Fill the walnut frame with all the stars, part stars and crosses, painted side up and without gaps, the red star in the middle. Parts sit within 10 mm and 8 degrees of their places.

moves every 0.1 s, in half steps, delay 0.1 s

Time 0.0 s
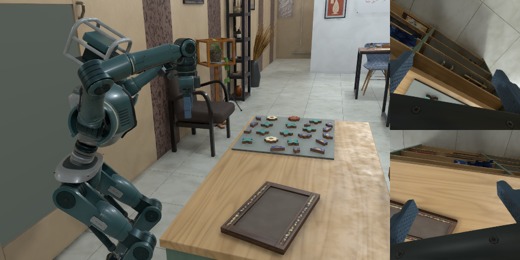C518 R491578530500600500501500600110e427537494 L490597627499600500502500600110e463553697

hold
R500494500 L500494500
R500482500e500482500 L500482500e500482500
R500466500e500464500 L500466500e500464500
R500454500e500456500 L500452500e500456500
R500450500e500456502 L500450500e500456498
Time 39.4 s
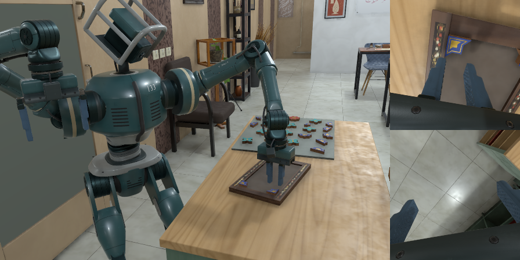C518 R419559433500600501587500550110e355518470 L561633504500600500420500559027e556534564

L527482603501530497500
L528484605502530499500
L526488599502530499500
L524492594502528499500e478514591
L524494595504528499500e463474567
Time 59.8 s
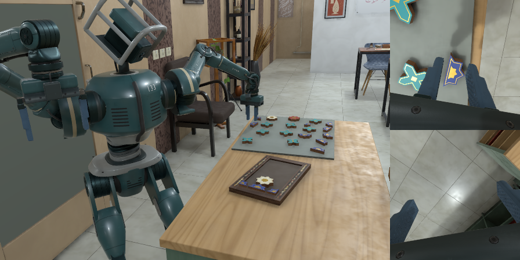C518 R419559433500600501587500550110e355518470 L568632670500600500418500558032e506542647

hold
hold
L501510502
L501522504
L501528504
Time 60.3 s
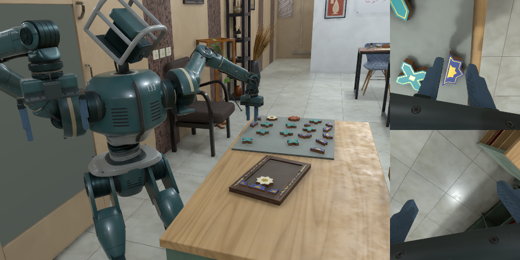C518 R419559433500600501587500550110e355518470 L569634671500600500418500558032e506543648

L501528502
L500520500
L500512500
hold
hold
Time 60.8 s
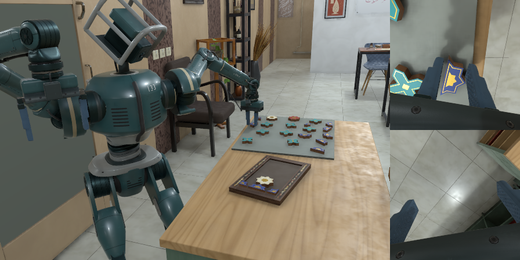C518 R419559433500600501587500550110e355518470 L569640672500600500418500558032e508547648

L500500500500500500468
hold
hold
hold
L500498500
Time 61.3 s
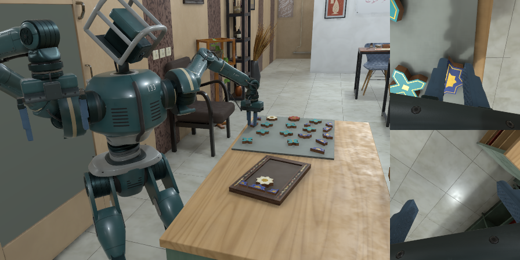C518 R419559433500600501587500550110e355518470 L569640672500600500418500558022e508547648

L500486500
L498474494
L498470471
L499472445e486468492
L498478420
